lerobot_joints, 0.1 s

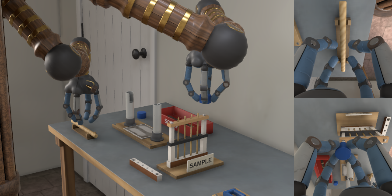R joints 63 64 -92 113 65 -98 -74, 600 -294 228, 0 0 -100, -54 84 0, 32, tips 0 -24 178, 25 0 178, 0 27 178, -26 0 178. L joints -79 51 117 119 -44 -90 -17, 473 215 63, 0 0 -100, -84 -54 0, 43, tips 0 31 179, 31 0 179, 0 -31 179, -31 0 179. Torso joints 514. Base. Camera -627 -1276 676, 67 69 -28, 72 -70 0
{"right_j1.pos": 62.8, "right_j2.pos": 63.9, "right_j3.pos": -92.4, "right_j4.pos": 113.4, "right_j5.pos": 64.8, "right_j6.pos": -98.1, "right_j7.pos": -73.6, "right_grip.pos": 16, "right_thumb_x.pos": 0.0, "right_thumb_y.pos": -24.5, "right_thumb_z.pos": 178.2, "right_index_x.pos": 24.8, "right_index_y.pos": -0.1, "right_index_z.pos": 177.7, "right_middle_x.pos": -0.1, "right_middle_y.pos": 26.7, "right_middle_z.pos": 178.2, "right_ring_x.pos": -26.3, "right_ring_y.pos": 0.1, "right_ring_z.pos": 177.9, "left_j1.pos": -78.5, "left_j2.pos": 51.2, "left_j3.pos": 116.8, "left_j4.pos": 119.4, "left_j5.pos": -43.7, "left_j6.pos": -90.1, "left_j7.pos": -17.5, "left_grip.pos": 22, "left_thumb_x.pos": 0.0, "left_thumb_y.pos": 31.3, "left_thumb_z.pos": 178.8, "left_index_x.pos": 30.7, "left_index_y.pos": -0.2, "left_index_z.pos": 178.7, "left_middle_x.pos": 0.1, "left_middle_y.pos": -31.3, "left_middle_z.pos": 178.8, "left_ring_x.pos": -31.2, "left_ring_y.pos": 0.0, "left_ring_z.pos": 178.7, "t1.pos": 513.6, "forward.pos": 0.0, "left.pos": 0.0, "turn_left.pos": 0.0}

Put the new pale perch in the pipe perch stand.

{"right_j1.pos": 62.8, "right_j2.pos": 63.9, "right_j3.pos": -92.4, "right_j4.pos": 113.4, "right_j5.pos": 64.8, "right_j6.pos": -98.1, "right_j7.pos": -73.6, "right_grip.pos": 9, "right_thumb_x.pos": -2.0, "right_thumb_y.pos": 1.5, "right_thumb_z.pos": 162.2, "right_index_x.pos": -13.1, "right_index_y.pos": -0.9, "right_index_z.pos": 150.7, "right_middle_x.pos": -1.1, "right_middle_y.pos": -10.3, "right_middle_z.pos": 154.2, "right_ring_x.pos": 12.7, "right_ring_y.pos": 0.0, "right_ring_z.pos": 150.9, "left_j1.pos": -78.7, "left_j2.pos": 50.7, "left_j3.pos": 118.1, "left_j4.pos": 117.5, "left_j5.pos": -42.8, "left_j6.pos": -88.2, "left_j7.pos": -16.5, "left_grip.pos": 23, "left_thumb_x.pos": 0.0, "left_thumb_y.pos": 32.6, "left_thumb_z.pos": 178.8, "left_index_x.pos": 32.5, "left_index_y.pos": -0.2, "left_index_z.pos": 178.7, "left_middle_x.pos": 0.2, "left_middle_y.pos": -32.2, "left_middle_z.pos": 178.9, "left_ring_x.pos": -33.0, "left_ring_y.pos": 0.0, "left_ring_z.pos": 178.8, "t1.pos": 513.6, "forward.pos": 0.1, "left.pos": 0.0, "turn_left.pos": 0.0}
